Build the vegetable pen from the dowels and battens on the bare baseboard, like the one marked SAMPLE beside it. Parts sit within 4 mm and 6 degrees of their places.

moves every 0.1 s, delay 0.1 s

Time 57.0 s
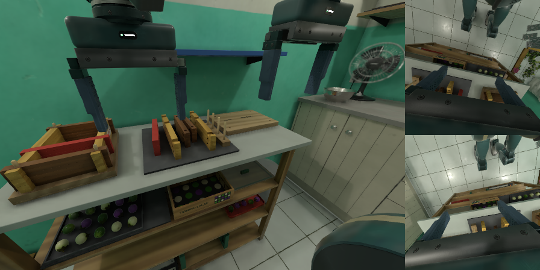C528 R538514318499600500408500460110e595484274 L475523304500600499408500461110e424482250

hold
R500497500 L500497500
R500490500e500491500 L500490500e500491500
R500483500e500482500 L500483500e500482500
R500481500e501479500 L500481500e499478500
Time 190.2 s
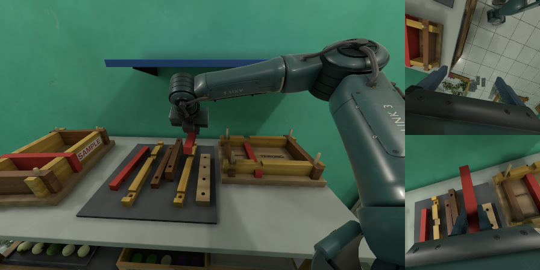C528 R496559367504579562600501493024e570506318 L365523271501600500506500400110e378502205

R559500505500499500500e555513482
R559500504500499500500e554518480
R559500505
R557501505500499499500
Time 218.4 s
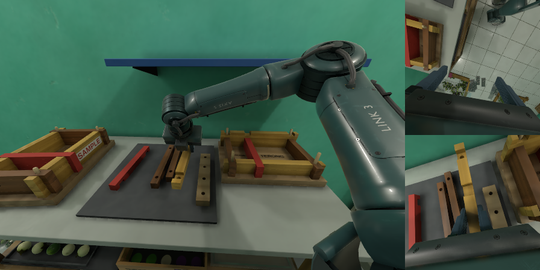C528 R485567359503585552600500493024e558502319 L365523271501600500506500400110e379502205

R534478492500492500500e544495487
R543489490500489500500e556503485
R550497489500487500500e563515482
R554502488500486499500e566526479
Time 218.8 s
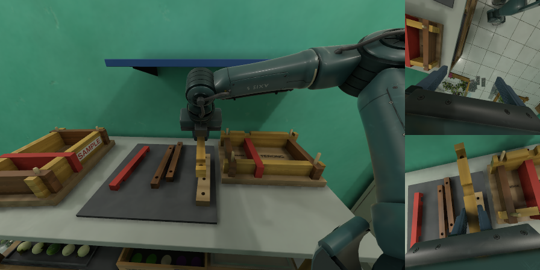C528 R501559355495585552600501507024e581504312 L365523271501600500506500400110e378503205

R555505488500486499500e566536474
R555505488499486500500e562544469
R553505487499486500500e555557468
R552505487500487499500
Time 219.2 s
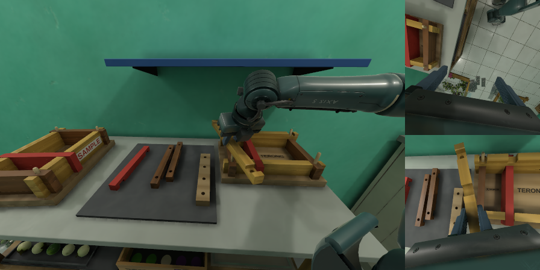C528 R525560350484585550596501529024e609524299 L365523271501600500506500400110e378502205

R547504490500489499500
R538503492500491499500
R526502494500494499500
R515501497500496500500
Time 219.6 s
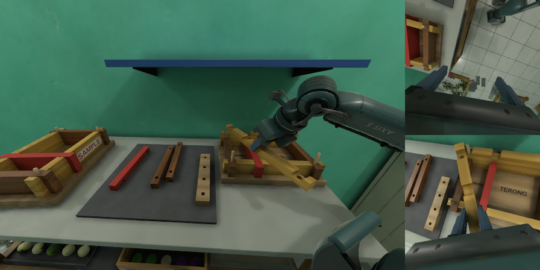C528 R544562346477585548590500544024e619544287 L365523271501600500506500400110e378502205

R507500499
hold
hold
R500500500
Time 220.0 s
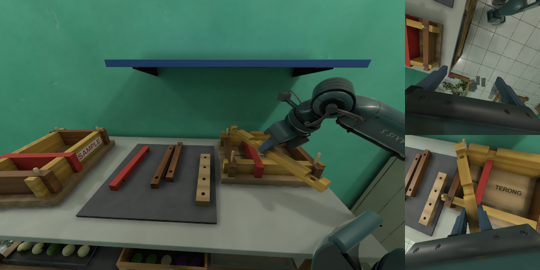C528 R547562345476585547589500546024e620546285 L365523271501600500506500400110e378502205

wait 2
R501500500500496500500
R502500500500491500500
R503499499500484500500
R505499498500477500500
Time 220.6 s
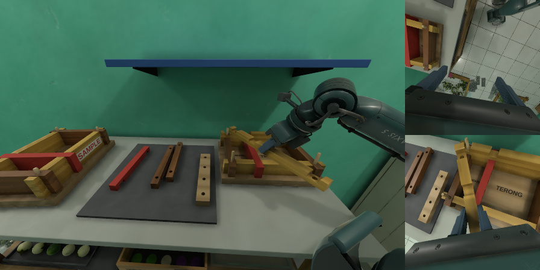C528 R547562345472585544584500554024e621549284 L365523271501600500506500400110e378502205

R507500497500471500500
R508500496500468500500e501509495
R508500495500467500500e500505499
R508500495500467500500e498500504
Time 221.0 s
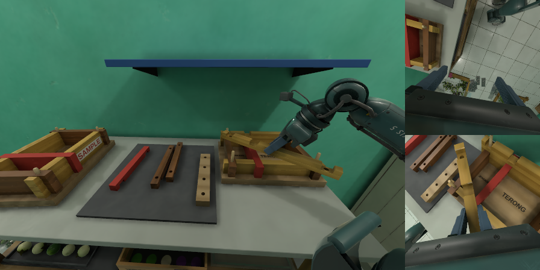C528 R551562344455585528553500585024e621552282 L365523271501600500506500400110e378502205

R508500496500469499500e499494505
R508499496501473500500e500490503
R506500497500481500500e499491504
R504500499500489500500
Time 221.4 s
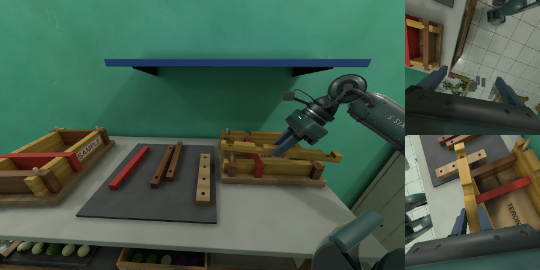C528 R554562342448585506512500599024e621549283 L365523271501600500506500400110e378502205

R501500499500495500500
R500500499500498500500
R500500500
hold
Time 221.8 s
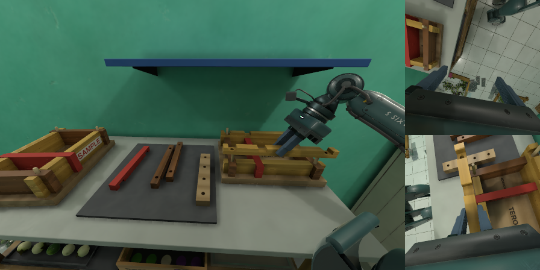C528 R555562341447585502505500600024e621549284 L365523271501600500506500400110e378502205

hold
hold
R503500506
R506501512
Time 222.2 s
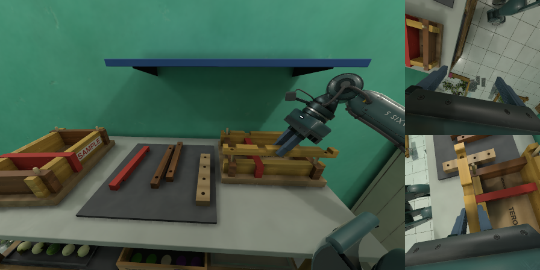C528 R555562343448585502505500600024e621548284 L365523271501600500506500400110e378502205

R506502514
R505502513501499499500
R503503508
R502505503500500500500
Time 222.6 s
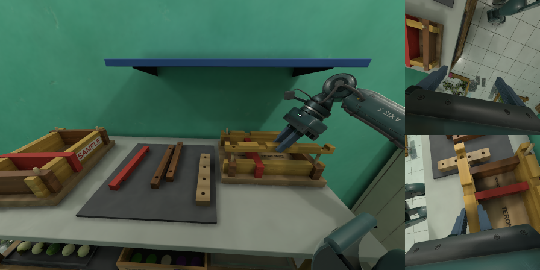C528 R557563348448586502504500600024e620546286 L365523271501600500506500400110e378502205

R501507500
R500508499
R499506500
R500502500
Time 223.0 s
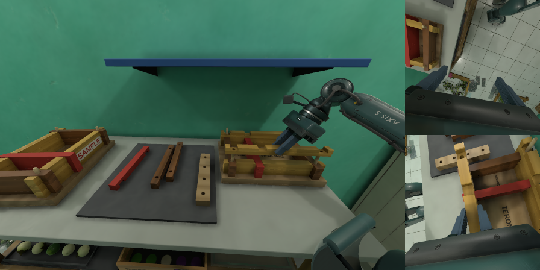C528 R557566348448585502504500600024e620547285 L365523271501600500506500400110e378502205

hold
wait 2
R500503500
R500508500
R500515499500501500500
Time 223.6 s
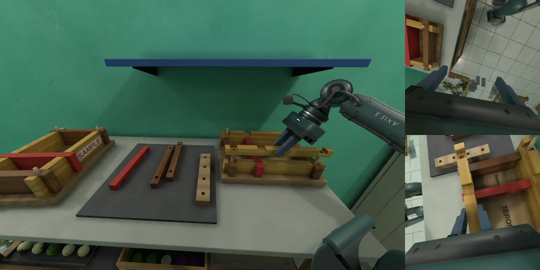C528 R558567348448585502504500600024e620547285 L365523271501600500506500400110e378502205

R500519499
R500516500
R500511500500500500513
R500506500
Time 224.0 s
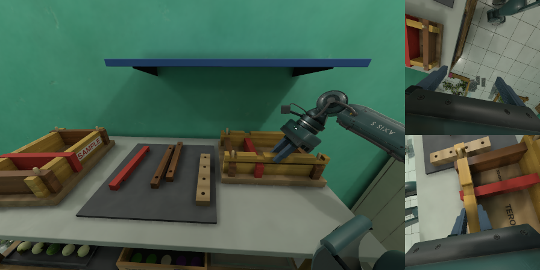C528 R558574347448585503505500600024e621549283 L365523271501600500506500400110e378502205

hold
hold
hold
hold
R500493500500500500491
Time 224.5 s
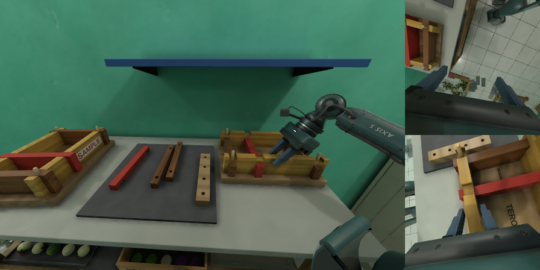C528 R558575347448585503505500600037e621550283 L365523271501600500506500400110e378502205

R499486500
R498476500
R496469501500502500500
R487473502500506500500
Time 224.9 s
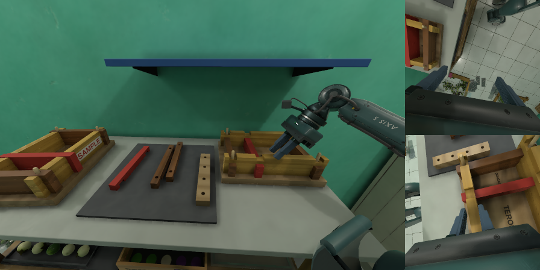C528 R557566348448585503506500600028e620546285 L365523271501600500506500400110e378502205

R476482504500511500500
R464491507500516500500
R454498509500521500500
R447501510500524500500e486472520
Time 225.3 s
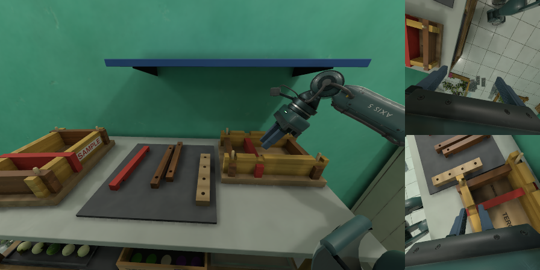C528 R542561350450585515529500596028e617540291 L365523271501600500506500400110e378502205

R443500511500526500500
R442499511500528500500
R442501511500528500500
R443501511501527501500
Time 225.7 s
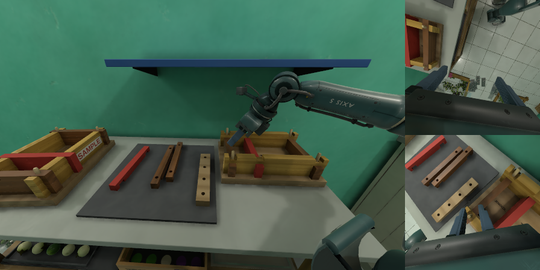C528 R516561355461586533564500577028e605522303 L365523271501600500506500400110e378502205

R443500511501527501500
R443499511500528500500e432457527
R442499511500528500500e425461521
R443500510501527501500e421471515
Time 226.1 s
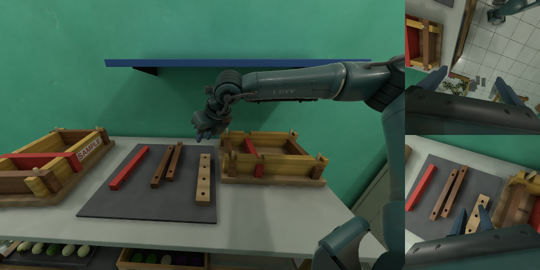C528 R491561359477586546589500545028e576504315 L365523271501600500506500400110e378502205

R444500510501527501500
R447501509501526500500
R452506507501523500500
R462516505501518500500
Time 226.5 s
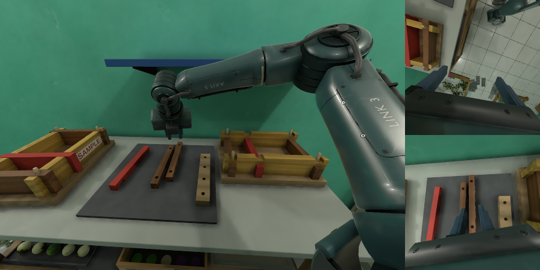C528 R468562363496585552600500509028e542500318 L365523271501600500506500400110e379502205

R473526504501513501500
R485535503500507501500
R494538502500503500500
R498530501
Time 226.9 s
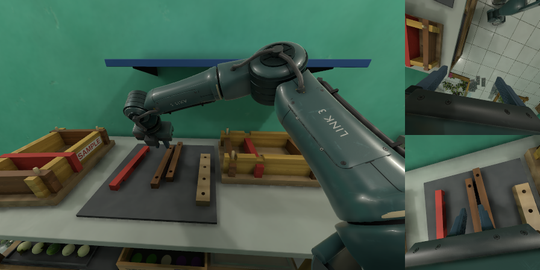C528 R460576364502585552600500495028e529507319 L365523271501600500506500400110e378502205

R500519501
R501508500
hold
hold
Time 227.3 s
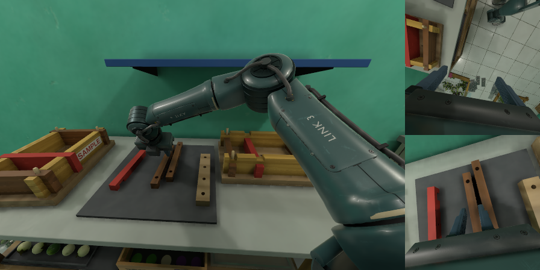C528 R460581364502585552600500495028e528509320 L365523271501600500506500400110e378502205

hold
hold
R499506500
R499513500e495503500
R500519500
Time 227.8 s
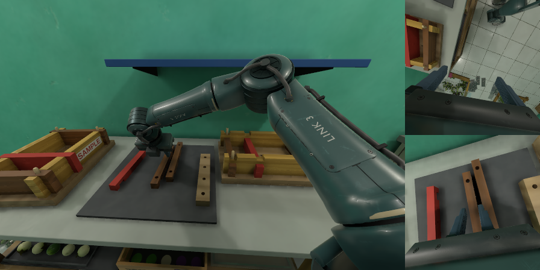C528 R459584364502585552600500495028e527510320 L365523271501600500506500400110e378502205

R500521500
R500519500
R500514501500500500473
R500507500
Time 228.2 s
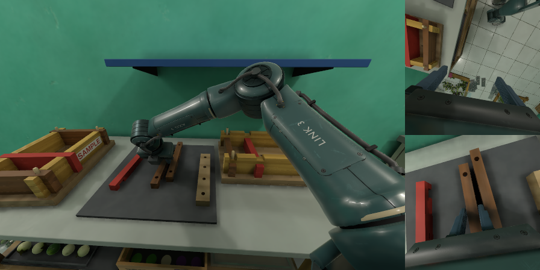C528 R460592364502585552600500495026e526514321 L365523271501600500506500400110e378502205

hold
hold
R500500499
R500494499
R500485500
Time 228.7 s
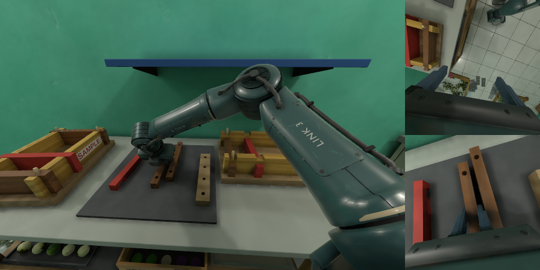C528 R460592364502585552600500495024e526513321 L365523271501600500506500400110e378502205

R500470500
R500456500
R501445500
R505441500
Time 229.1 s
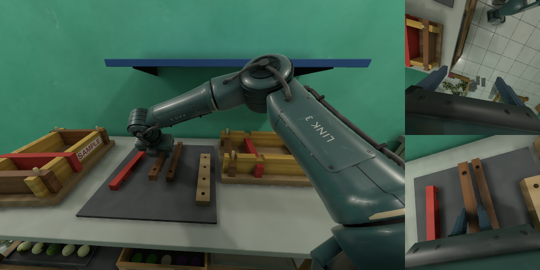C528 R460574364502585552600500495024e529506319 L365523271501600500506500400110e378502205

R514448499
R526458498e528478491
R542473499e541481493
R554485498
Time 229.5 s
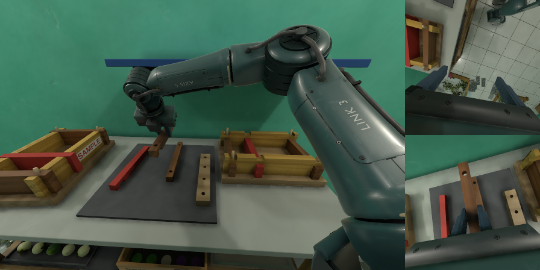C528 R468556363502585553600500495024e542497315 L365523271501600500506500400110e379502205

R560494498
R562499498
R563501498
R564501498
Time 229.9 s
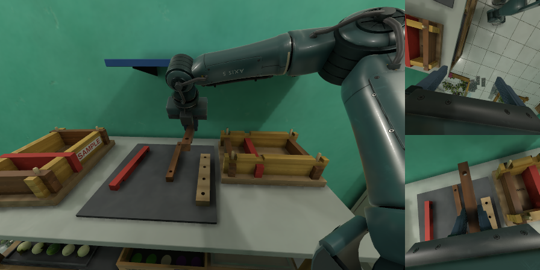C528 R494553363502585553600501496024e569497313 L365523271501600500506500400110e378502205

R564501498e561523488
R563501498500500499500e560531486
R563501499e557539484
R563500499
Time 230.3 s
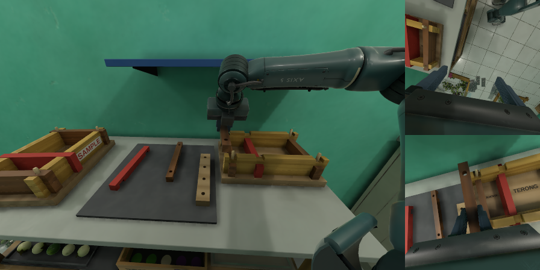C528 R522553362502585553600500496024e595510306 L365523271501600500506500400110e378502205

R563501498e547546477
R563501498
R564500499
R561500499500500499500
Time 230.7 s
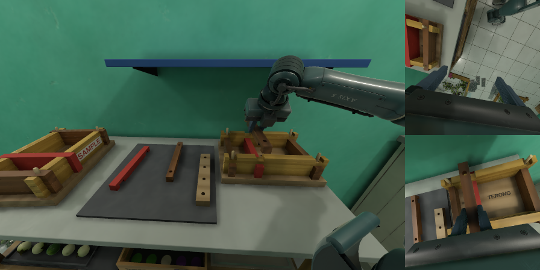C528 R550554361502585553600500496024e614531295 L365523271501600500506500400110e378502205

R553500499
R542501499
R526504500
R513506500
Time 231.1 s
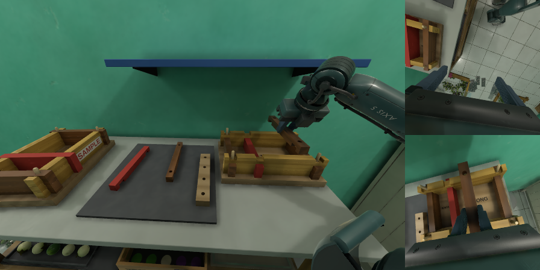C528 R571554361502585553600500496024e619544287 L365523271501600500506500400110e378502205

R505504500
hold
hold
R504501502
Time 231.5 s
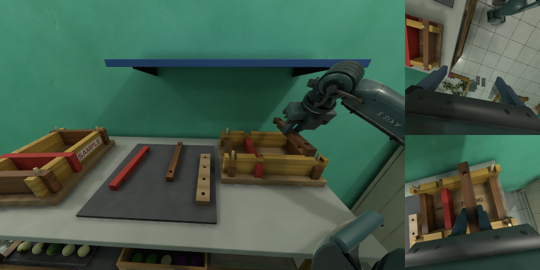C528 R573556361503585553600499495024e620545286 L365523271501600500506500400110e378502205

R510503505
R519506509
R527508512
R533510514
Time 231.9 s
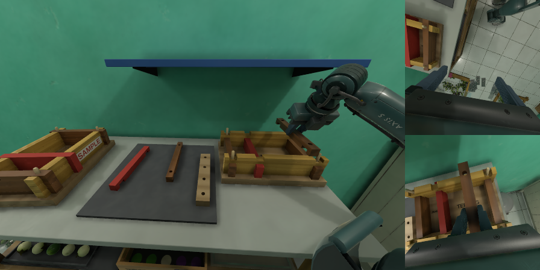C528 R581558364503585553600499495024e621548284 L365523271501600500506500400110e378502205

R535511515
R530511513501500500500
R521509509
R511509504
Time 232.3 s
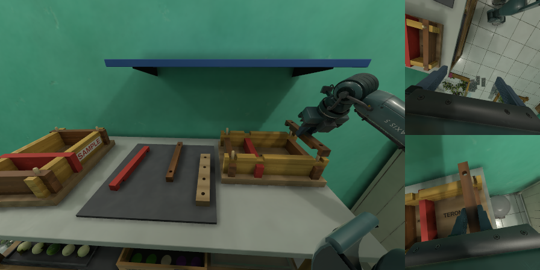C528 R594563370503585553600499496024e621552281 L365523271501600500506500400110e378502205

R504510501500500500500e500509497
R501509500
R500507501
R500507500
